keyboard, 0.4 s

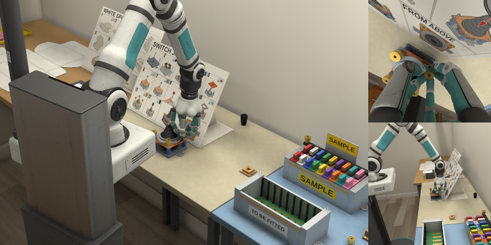R 4 1158 1847, -10 99 0, 36 4 -93, 18, tips 0 -18 146, 16 -6 147, 15 8 145, -9 14 146, -18 0 147. Base. Camera 2034, 0 52 86, 100 0 0

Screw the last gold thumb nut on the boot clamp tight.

> z12 thumb 0 -8 1 index 7 -2 0 middle 3 10 0 ring -5 6 0 little -7 -6 -1
